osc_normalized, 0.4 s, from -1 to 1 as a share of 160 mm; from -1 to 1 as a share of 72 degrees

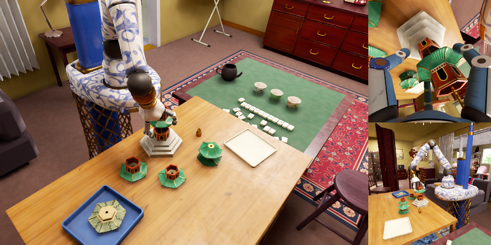R 392 -72 138, -12 39 -91, -28 87 41, 101, tips 0 -53 148, 57 25 146, -56 24 146. Base. Camera 930 -557 757, -49 59 -64, 73 68 5

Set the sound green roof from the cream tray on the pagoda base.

[0.001, -0.006, -0.215, -0.049, -0.013, -0.003, -0.22, 0.000, 0.000, 0.000, 0.000, 0.000, 0.000, 0.000, 0.000, 0.000, 0.000, 0.000, 0.000]
